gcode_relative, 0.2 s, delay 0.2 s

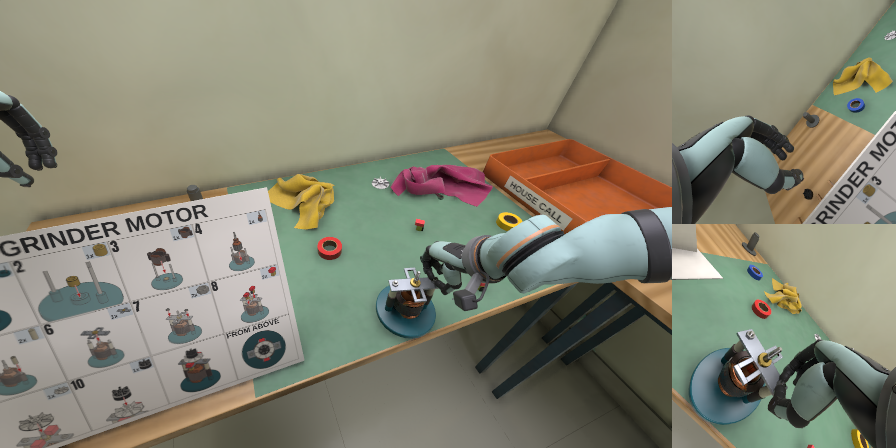R 449 -218 91, 1 0 -100, 96 28 0, 0, tips 14 28 90, 16 45 91, 6 37 57. L 483 307 327, 0 0 -100, -99 -12 0, 23, tips 13 -22 104, 20 -57 105, 5 -57 106. Base. Camera 174 -8 507, 72 -8 -69, -10 -100 2

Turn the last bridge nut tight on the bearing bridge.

T1 G91 G1 X2.6 Y0.4 Z0.2 A0.0 B0.0 C0.0 S0.0
T1 M100 (middle) 0.1 0.1 -1.4
T2 G91 G1 X0.0 Y0.0 Z0.0 A0.0 B0.0 C0.0 S22.6
